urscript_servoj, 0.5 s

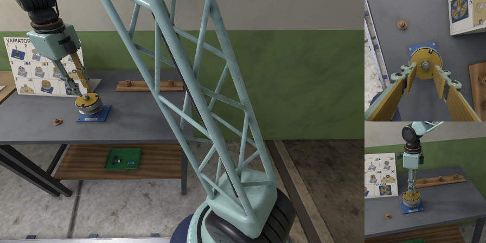R joints -12 30 96 0 51 157, 799 170 171, 6 2 -100, 58 -82 2, 45. Torso joints 28. Base. Camera 44 163 607, 55 -40 -74, -59 -81 0
servoj([-0.2171, 0.5177, 1.6798, 0.0031, 0.8852, 2.7416])
rq_move(189)
set_torso([0.028])
set_base([0.000, 0.000, 0.0000])

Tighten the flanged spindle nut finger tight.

servoj([-0.2197, 0.3274, 1.9724, -0.0088, 0.4946, 2.7528])
set_base([0.000, 0.000, -0.0003])
